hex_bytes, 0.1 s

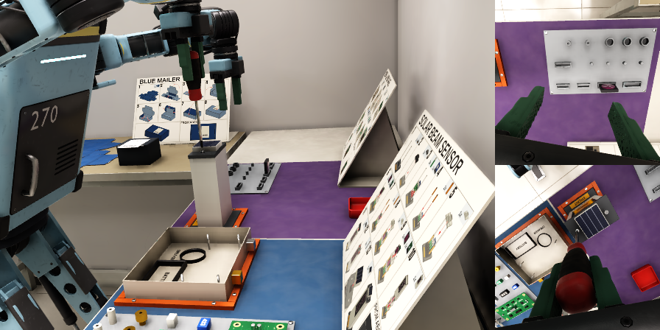R -118 78 989, 2 100 -1, 53 0 85, 29. L -63 189 1292, 1 100 1, 43 -1 90, 75. Base. Camera 428, -2 28 96, 100 9 0

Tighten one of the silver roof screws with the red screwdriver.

8027FF8047F280056BFF380080080080080080050B800800800
